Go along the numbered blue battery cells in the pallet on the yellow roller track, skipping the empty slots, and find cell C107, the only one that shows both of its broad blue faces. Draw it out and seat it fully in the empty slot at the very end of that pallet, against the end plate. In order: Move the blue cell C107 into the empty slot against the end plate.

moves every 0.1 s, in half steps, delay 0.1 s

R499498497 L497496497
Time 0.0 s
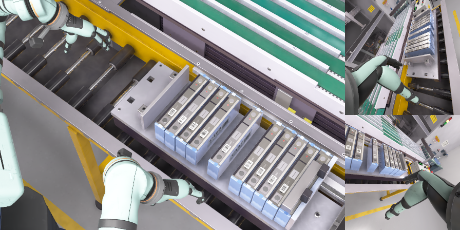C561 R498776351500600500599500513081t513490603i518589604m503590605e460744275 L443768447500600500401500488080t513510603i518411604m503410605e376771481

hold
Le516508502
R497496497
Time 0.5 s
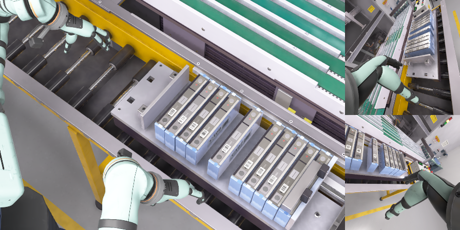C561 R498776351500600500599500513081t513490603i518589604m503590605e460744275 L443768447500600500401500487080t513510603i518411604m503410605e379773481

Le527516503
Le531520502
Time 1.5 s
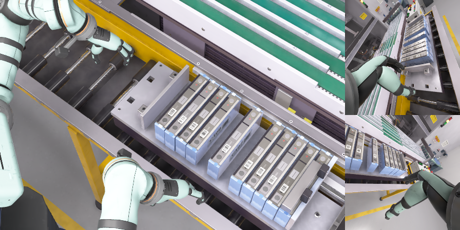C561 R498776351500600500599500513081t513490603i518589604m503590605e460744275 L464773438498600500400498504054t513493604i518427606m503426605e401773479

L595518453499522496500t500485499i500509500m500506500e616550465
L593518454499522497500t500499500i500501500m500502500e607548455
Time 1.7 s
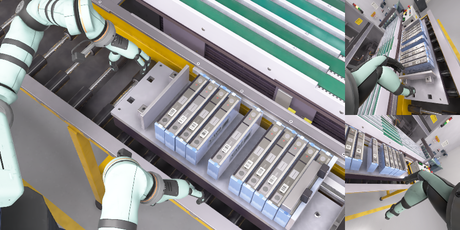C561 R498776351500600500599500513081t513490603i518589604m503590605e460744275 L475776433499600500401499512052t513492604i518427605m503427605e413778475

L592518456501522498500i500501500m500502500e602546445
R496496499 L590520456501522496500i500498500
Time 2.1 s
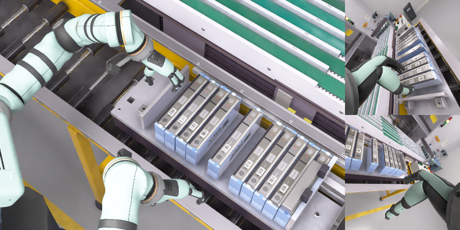C561 R498776351500600500599500513081t513490603i518589604m503590605e460744275 L495780424499600500404499528049t513491604i518430606m504429605e433786463

L594520457501520498500
L592520456501520496500
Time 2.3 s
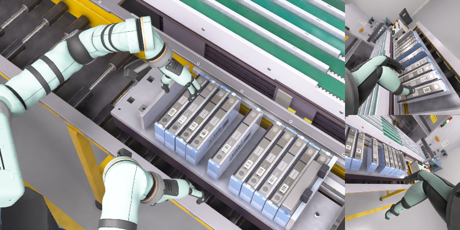C561 R499776351500600500599500513081t513490603i518589604m503590605e460744275 L506782420498600500407499536049t513492604i518430606m504430605e441787455

L591522458499522496500
L589526457499522497500
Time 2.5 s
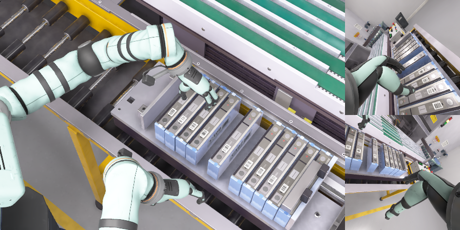C561 R499776351500600500599500513081t513490603i518589604m503590605e460744275 L516785415499600500410499543049t513492604i518430606m504430605e447788446

L587534459501520498500
L572544466501518496500
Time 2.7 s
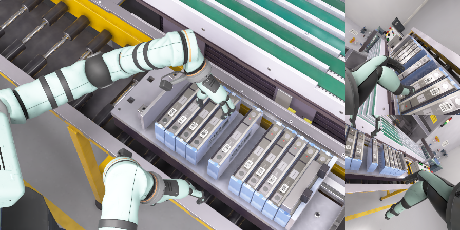C561 R498776351500600500599500513081t513490603i518589604m503590605e460744275 L524787412498600499413499549049t513492604i518430606m504430605e450787441

L556550473501516496500
L533546484501512496500
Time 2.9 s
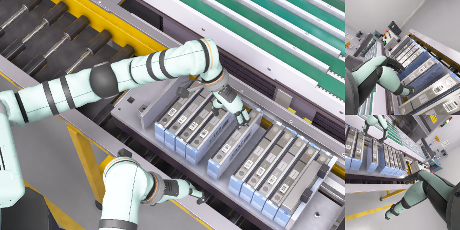C561 R499776351500600500599500513081t513490603i518589604m503590605e460744275 L534793407499600500418499557049t513492604i518430606m504430605e454785430

L513536492499508496500
L503522499499504497500
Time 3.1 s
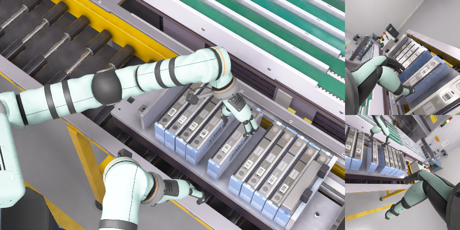C561 R499776351500600500599500513081t513490603i518589604m503590605e460744275 L537798406499600500420499560049t513492604i518430606m504430605e455786429

hold
hold
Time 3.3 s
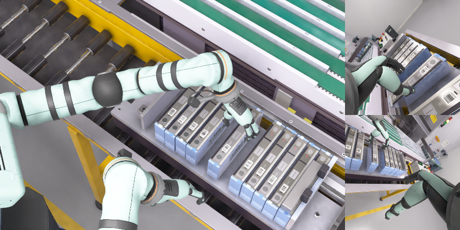C561 R498776351500600500599500513081t513490603i518589604m503590605e460744275 L538800406500600500421500561049t513492604i518430606m504430605e455787429

hold
hold
hold
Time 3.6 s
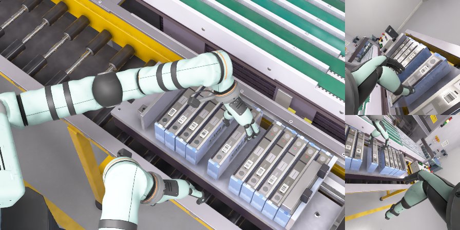C561 R498776351500600500599500513081t513490603i518589604m503590605e460744275 L538800406500600500421500561049t513492604i518430606m504430605e455787429

L492496499
hold
L494496500
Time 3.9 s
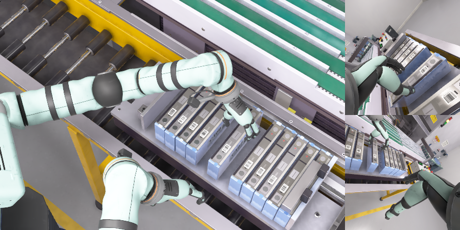C561 R498776351500600500599500513081t513490603i518589604m503590605e460744275 L537800406500600500421500561049t513492604i518430606m504430605e455787429

hold
hold
